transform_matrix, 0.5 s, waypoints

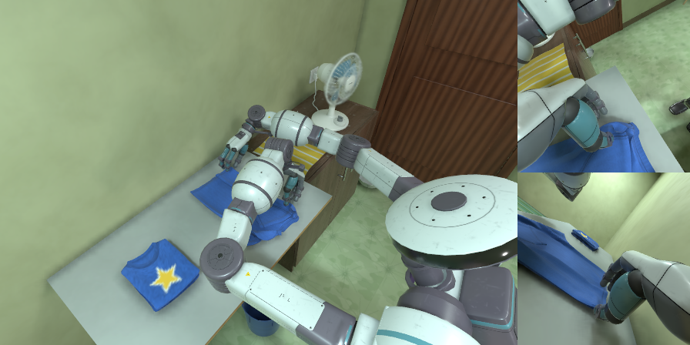R 934 -272 47, 11 41 -91, 9 90 42, 42, tips 21 26 153, 30 89 154, 6 89 155. L 612 -240 48, -10 38 -92, 9 92 37, 42, tips 22 -26 153, 30 -89 155, 6 -89 154. Camera 267 518 970, 40 -61 -69, -84 -54 0
right matrix: -0.989 0.089 0.114 0.934 0.128 0.904 0.408 -0.272 -0.067 0.418 -0.906 0.047; gripper: 0.042; thumb: 0.021 0.026 0.153; index: 0.030 0.089 0.154; middle: 0.006 0.089 0.155
left matrix: -0.991 0.092 -0.098 0.612 0.049 0.923 0.382 -0.240 0.125 0.374 -0.919 0.048; gripper: 0.042; thumb: 0.022 -0.026 0.153; index: 0.030 -0.089 0.155; middle: 0.006 -0.089 0.154

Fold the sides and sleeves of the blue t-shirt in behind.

right matrix: -0.993 0.090 0.070 0.934 0.105 0.957 0.270 -0.278 -0.043 0.275 -0.960 0.093; index: 0.030 0.090 0.155; middle: 0.006 0.090 0.155
left matrix: -0.994 0.103 -0.039 0.612 0.091 0.967 0.239 -0.244 0.062 0.234 -0.970 0.097
